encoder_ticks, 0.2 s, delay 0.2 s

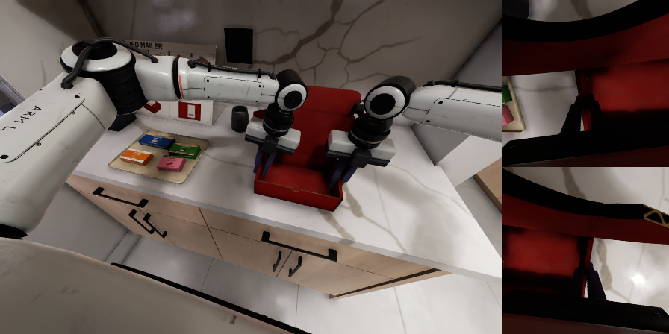R joints 99 30 -102 91 98 -82 59, 492 -133 952, 0 0 -100, 1 -100 0, 9. L joints 99 16 -102 84 95 -90 67, 489 89 950, 1 18 -98, 2 -98 -18, 17. Torso joints 379. Base. Head 16 48. Camera 144 22 1347, 65 19 -74, 28 -96 0
3180,2391,886,3083,3167,1110,2718,9,3172,2227,883,3000,3131,1018,2815,17,379,0,0,2048,2231,2592

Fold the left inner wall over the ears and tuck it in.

3181,2391,887,3082,3169,1109,2716,0,3161,2211,869,2986,3125,1017,2822,12,378,0,0,2048,2230,2592
